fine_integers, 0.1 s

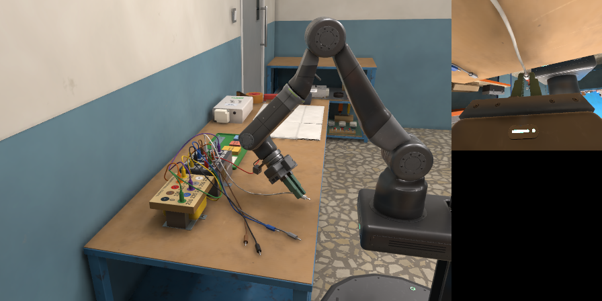R 362 67 46, -67 26 -69, -36 -93 0, 11. Base. Camera 294 1139 628, 25 -89 -38, -96 -26 -3
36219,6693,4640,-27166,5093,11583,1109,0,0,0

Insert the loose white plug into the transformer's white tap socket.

37231,6823,9743,-28422,5177,9086,0,3,-3,0
